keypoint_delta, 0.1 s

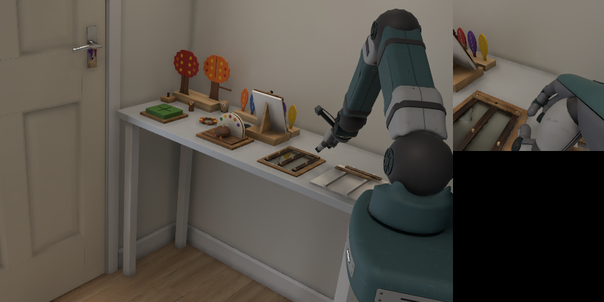R 351 613 1539, -43 84 33, 60 0 80, 8, tips 18 31 106, 18 63 108, 7 44 74. Base. Camera 681, 3 39 92, 100 -9 0

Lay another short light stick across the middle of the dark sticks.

R500500500498500496503500503t500500500i500500500m500500500 B451500489
